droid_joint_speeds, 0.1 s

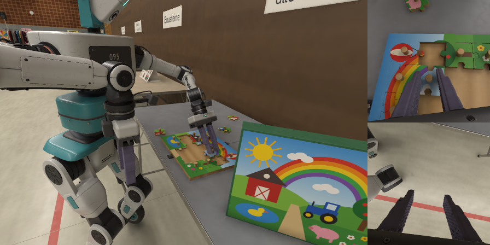R joints 107 57 -110 128 -86 80 17, 354 -223 128, 0 0 -100, 79 -62 0, 58. L joints 61 52 -83 114 46 -54 -141, 514 149 33, 49 -28 -82, -51 -86 -1, 30. Torso joints 325. Base. Camera 639 -542 458, -33 85 -40, 92 38 4

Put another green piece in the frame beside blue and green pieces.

[0.00, 0.01, 0.00, 0.01, -0.01, 0.00, 0.00, 0.55, 0.24, 0.06, 0.09, 0.22, 0.25, -0.26, -0.01, 0.76, 0.001, 0.000, 0.000, 0.00]
